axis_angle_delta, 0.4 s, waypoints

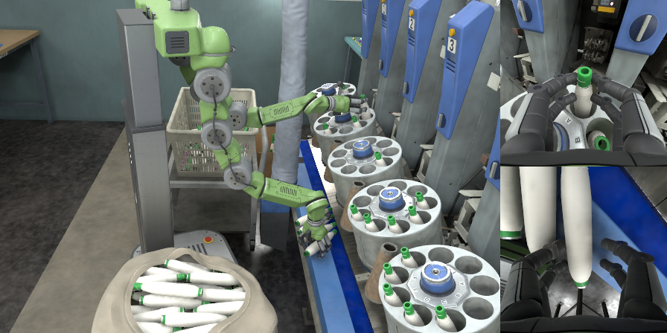R 464 -310 472, 16 7 -98, 41 -91 0, 52, tips 19 -34 146, 18 34 147, -18 34 146, -18 -33 146. L 781 -34 951, 100 -1 -10, 1 -99 12, 13, tips 18 15 145, 18 -14 145, -18 -18 146, -18 18 146. Base. Camera -262 -1367 1566, 33 80 -50, 93 -36 3

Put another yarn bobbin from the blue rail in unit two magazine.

right position: 0.0 0.0 0.0; gripper: 5.2; thumb: 0.0 0.1 0.0; index: 0.0 0.1 0.0
left position: -0.1 0.0 0.2; gripper: 0.0; thumb: 0.0 -1.1 -0.4; index: 0.0 1.7 -0.7; middle: 0.0 2.2 -0.9; ring: 0.0 -2.2 -0.9
base: 0.0 0.0 0.0
